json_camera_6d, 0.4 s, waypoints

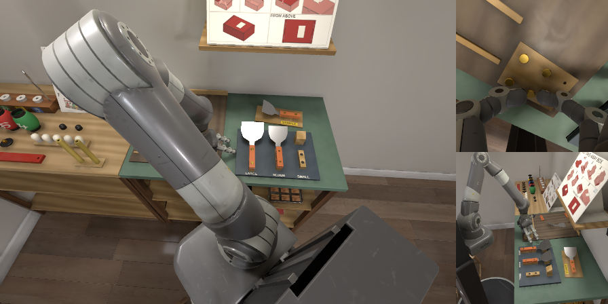R -98 24 888, 1 56 83, 90 -37 24, 13, tips 0 -19 158, 30 125 157, 0 17 160, -30 122 159. Base. Head -40 56. Camera 771, 0 -56 -83
{"arm": {"position": [-0.098, 0.024, 0.888], "rotation": [-0.442, -0.743, 0.503, 0.897, -0.370, 0.241], "gripper": 0.013, "thumb": [0.000, -0.019, 0.158], "index": [0.030, 0.125, 0.157], "middle": [0.000, 0.017, 0.160], "ring": [-0.030, 0.122, 0.159]}, "base": [0.000, 0.000, 0.000], "head": [-0.690, 0.974]}

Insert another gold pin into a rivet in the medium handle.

{"arm": {"position": [-0.098, 0.024, 0.887], "rotation": [-0.434, -0.746, 0.505, 0.901, -0.364, 0.236], "gripper": 0.000, "thumb": [0.000, -0.013, 0.158], "index": [0.030, 0.125, 0.157], "middle": [0.000, 0.009, 0.160], "ring": [-0.030, 0.125, 0.156]}, "base": [0.000, 0.000, 0.000], "head": [-0.690, 0.974]}
